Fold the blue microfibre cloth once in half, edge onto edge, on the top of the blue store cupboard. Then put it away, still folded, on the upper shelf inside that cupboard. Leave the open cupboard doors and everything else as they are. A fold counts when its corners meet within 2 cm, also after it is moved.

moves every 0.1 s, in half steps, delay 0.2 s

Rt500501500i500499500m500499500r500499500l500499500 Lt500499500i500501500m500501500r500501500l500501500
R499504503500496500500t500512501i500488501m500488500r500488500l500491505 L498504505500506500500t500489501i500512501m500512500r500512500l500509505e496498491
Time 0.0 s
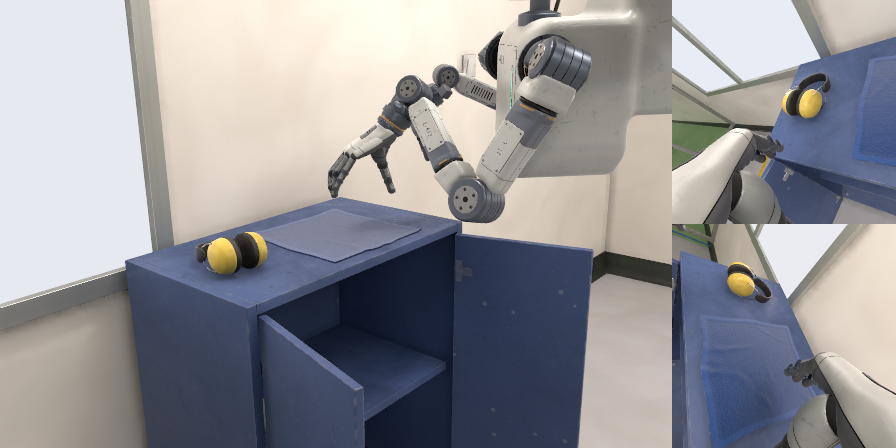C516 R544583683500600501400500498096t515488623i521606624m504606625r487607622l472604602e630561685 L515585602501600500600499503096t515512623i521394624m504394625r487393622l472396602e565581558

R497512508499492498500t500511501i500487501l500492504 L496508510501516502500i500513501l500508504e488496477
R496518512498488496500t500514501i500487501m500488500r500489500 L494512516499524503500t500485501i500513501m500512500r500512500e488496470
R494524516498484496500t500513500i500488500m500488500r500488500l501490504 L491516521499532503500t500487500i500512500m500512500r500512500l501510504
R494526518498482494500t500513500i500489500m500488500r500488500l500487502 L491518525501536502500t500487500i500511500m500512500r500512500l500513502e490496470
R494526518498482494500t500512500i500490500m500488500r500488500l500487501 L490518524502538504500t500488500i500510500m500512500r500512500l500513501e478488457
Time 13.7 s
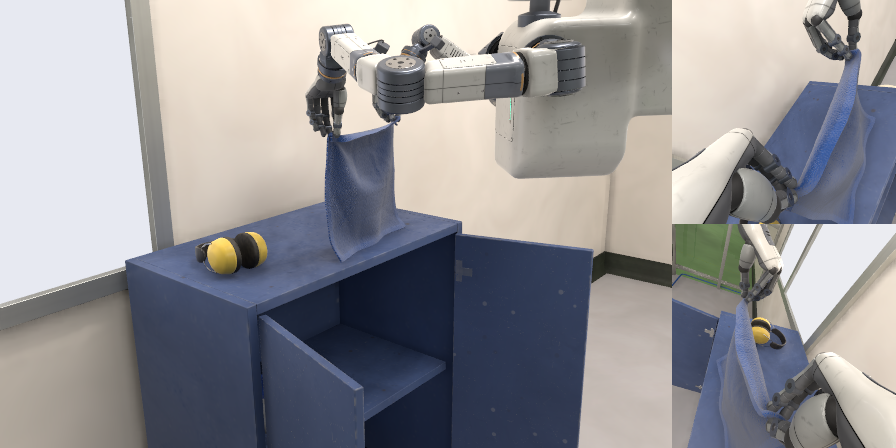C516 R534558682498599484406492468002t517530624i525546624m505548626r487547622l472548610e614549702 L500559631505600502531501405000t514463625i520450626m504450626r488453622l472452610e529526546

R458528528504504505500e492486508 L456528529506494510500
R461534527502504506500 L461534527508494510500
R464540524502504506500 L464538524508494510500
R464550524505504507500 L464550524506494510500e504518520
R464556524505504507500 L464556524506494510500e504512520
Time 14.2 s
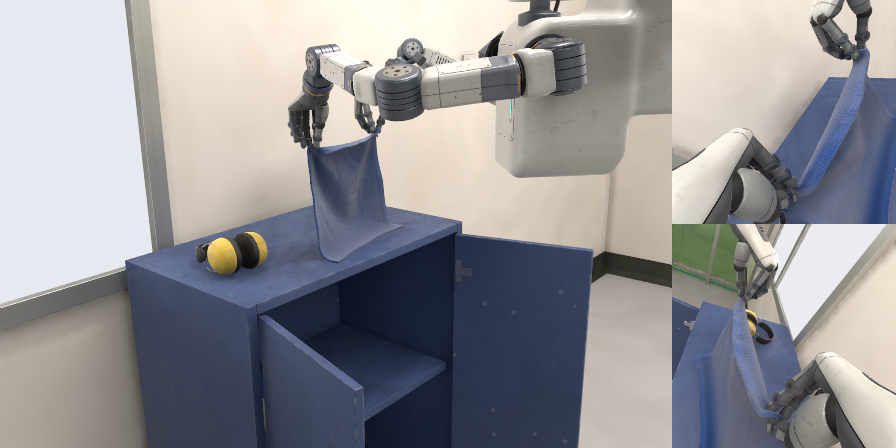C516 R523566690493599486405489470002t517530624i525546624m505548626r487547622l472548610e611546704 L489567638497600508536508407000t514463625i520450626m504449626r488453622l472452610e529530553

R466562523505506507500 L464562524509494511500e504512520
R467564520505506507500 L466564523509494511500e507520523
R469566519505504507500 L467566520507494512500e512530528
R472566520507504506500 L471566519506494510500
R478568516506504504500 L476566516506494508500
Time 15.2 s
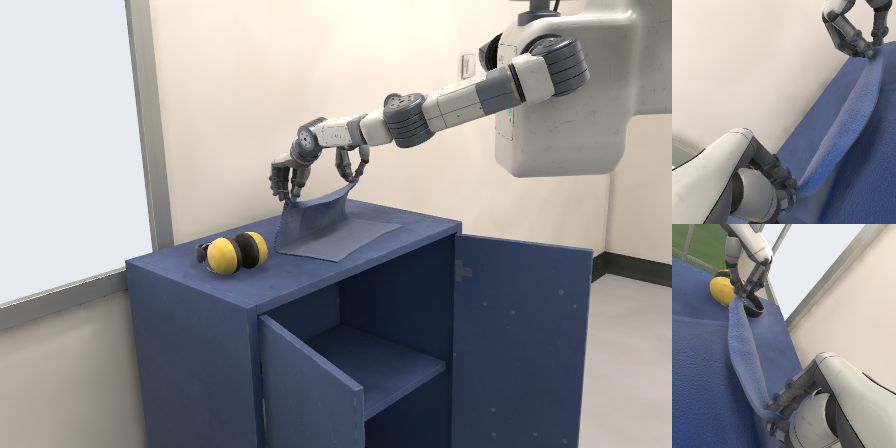C516 R510600699485599494404484475002t517530624i526546624m505548626r487547622l472548610e606550704 L476601647483597516541522411000t513463625i520450626m504449626r488453622l472452610e535544568

R534542477e521510489 L528540480493504488500
R525532483498498496500i498487494 L524530486494504492500
R515518489498500496500 L513518490498502494500
hold
R500500500
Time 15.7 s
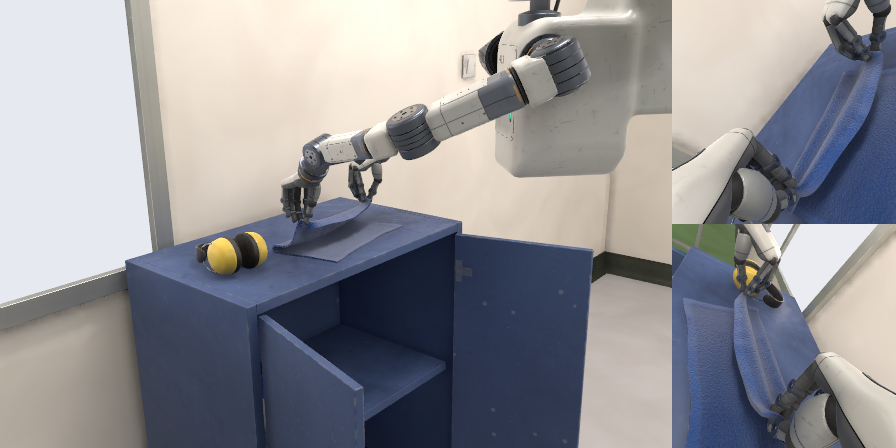C516 R518611693490599493404489474002t516530624i523546624m505548626r487547622l472548610e611553701 L483611642492599512539514409000t513463625i520450626m504449626r488453622l472452610e537550565

hold
hold
R500500500
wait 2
R510506498 L513506499
R521512498 L524514496499502498500
R526514496501498497500 L529518492497502497500
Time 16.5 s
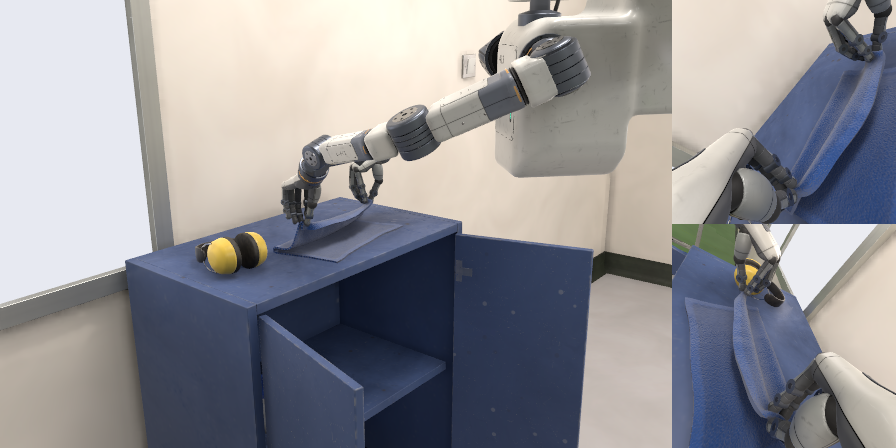C516 R519612693490599493404489474002t517530624i524546624m505548626r487547622l472548610e612553700 L484612642493599512539514409000t513463625i520450626m504449626r488453622l472452610e537550564

R526514496 L529518492497500497500
R526514496499500498500 L528518495498502496500
R524514496499500498500 L528518495498502496500e498504486
R524514496 L528518495498502496500
R523512497499500498500 L524516494498502496500
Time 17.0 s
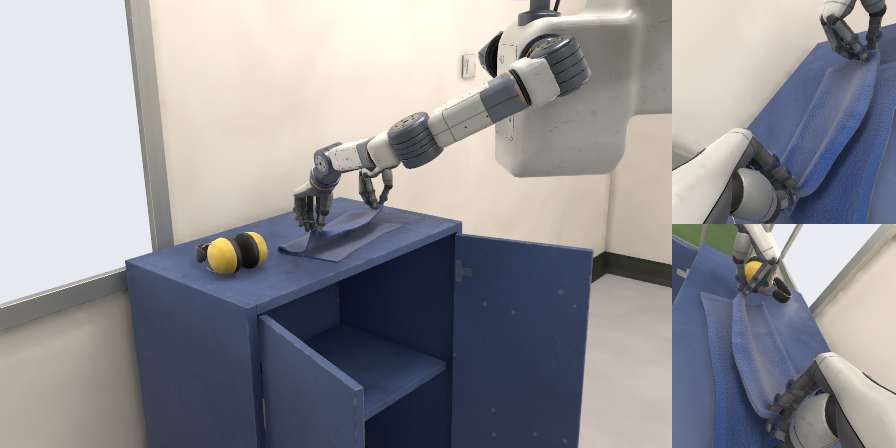C516 R526616692492599493404490473002t517530624i524546624m505548626r487547622l472548610e617553698 L492616640496599510538511408000t513463625i520450626m504449626r488453622l472452610e537552559

R514508498 L516510496
hold
hold
hold
hold
R502490504 L502492504
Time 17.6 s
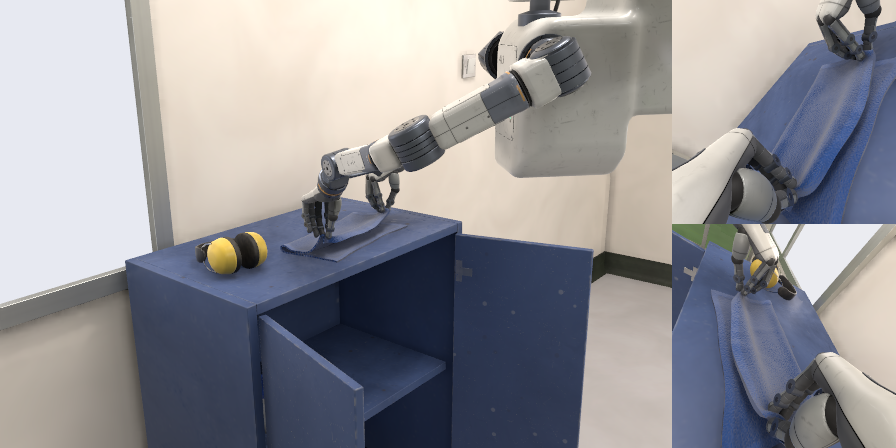C516 R529617691493599493404491474002t517530624i524546624m505548626r487547622l472548610e619554697 L495619639497600509538510408000t513463625i520450626m504449626r488453622l472452610e537553557

R502482506 L505488507
R503486503 L504490505
L500496500
hold
hold
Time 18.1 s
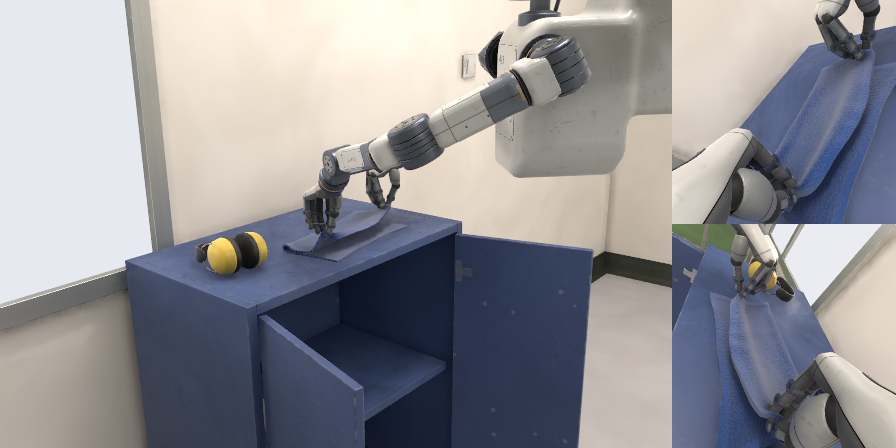C516 R530615692493599493404491473002t517530624i524546624m505548626r487547622l472548610e620553697 L496617640497600509538510408000t513463625i520450626m504449626r488453622l472452610e537552557

R498500496 L498500494
R498500490 L498500490
L499500492
hold
hold
hold
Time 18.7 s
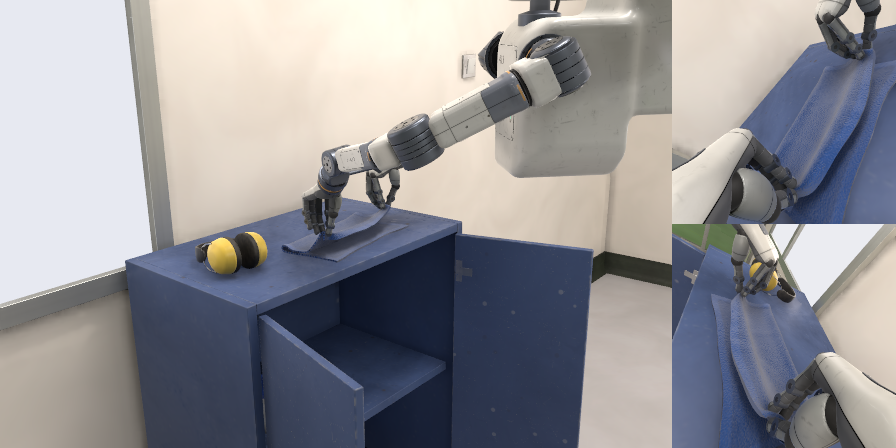C516 R529615691493599493404491473002t517530624i524546624m505548626r487547622l472548610e620553697 L495617639497600509538510408000t513463625i520450626m504449626r488453622l472452610e536552556

hold
hold
R500500504 L504500500
R499500507 L507500501
hold
L503500501
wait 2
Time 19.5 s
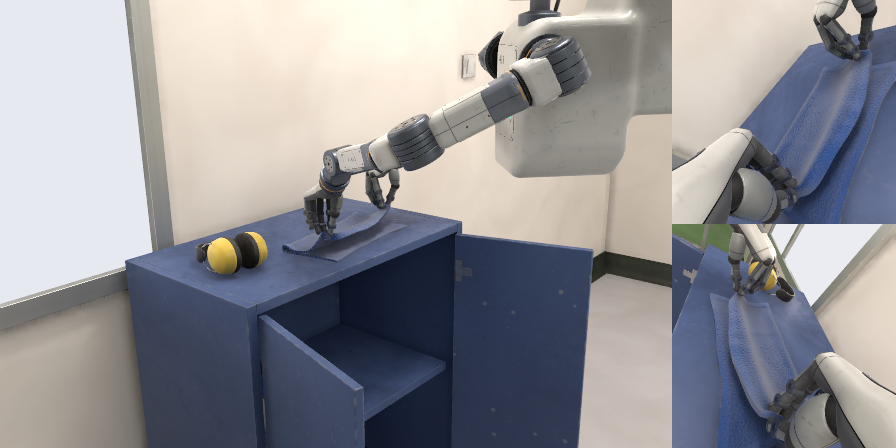C516 R529615692493599493404491474002t517530624i524546624m505548626r487547622l472548610e620553697 L496617639497600509538510408000t513463625i520450626m504449626r488453622l472452610e536552555

hold
Rt501525492i496489495m500492496r500501500l500501500 Lt504474489i499515493m501508495l500499500
Rt500516495i497496498m499501498r499508501l499506501 Lt503485494i500506498m500500498r499492501l499494501
Rt499498500i500515502m498517501r499519502l498519502 Lt501506499i499486501m500486500r499481501l498481502
Rt500486500i502530501m498527500r499527502l499526500 Lt500524501i498469502m500477499r499472501l499474500
Rt500482500i500530499r500524499l502525499 Lt501529501i500470500r500480499l502475499
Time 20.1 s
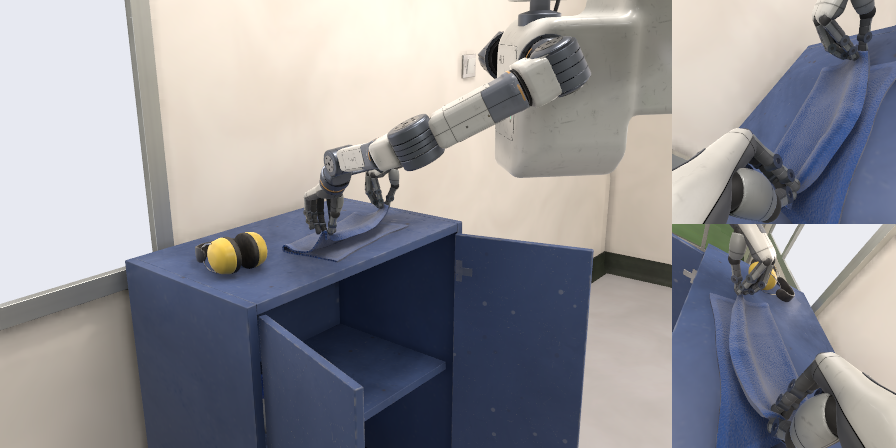C516 R529615692493599493404491473003t515531624i520547625m505550625r487551622l471552610e620553697 L497617639497600509538510408000t514459623i523453625m504446626r487449622l471448610e536552555

Rt500486501i499520499m500513499r501514498 Lt500519501i499482499m500486499r501491499
Rt500494500m500507499r501506498l502507499 Li499493500m500493500r501493499l502493499
Rt500499500i500501500 Lt500501500i500498500m500497500
hold
Lt500499500
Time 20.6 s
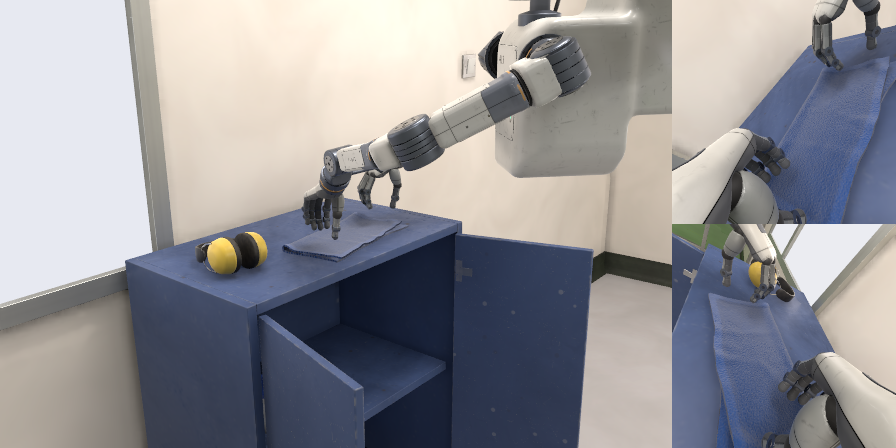C516 R529615692493599493404491473048t515515624i521579625m504577625r487578622l473580610e620553697 L496617639497600509538510408049t515485625i521422626m504422625r487424622l473420610e536552555

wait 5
R500496500 L500498500
R500494500 L500494500
R500490500 L499490498
R500486500 L499486498
R500482500 L500482500
